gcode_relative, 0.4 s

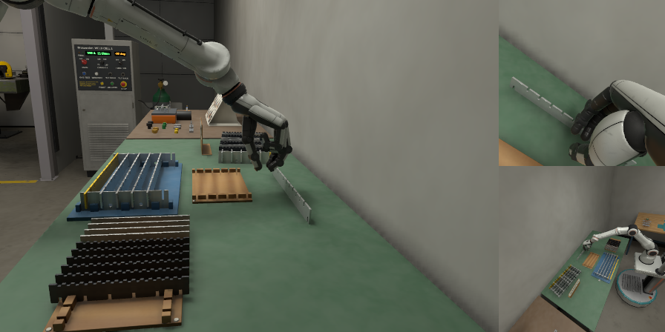R 850 29 89, 3 0 -100, 98 -18 3, 13, tips 21 49 177, 34 83 178, 9 83 177, -14 57 94, -30 56 84. Base. Camera 482 -863 344, 33 91 -26, 94 -34 2

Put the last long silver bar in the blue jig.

G91 G1 X50.8 Y-24.8 Z-9.7 A0.1 B0.0 C-0.3 S13.0
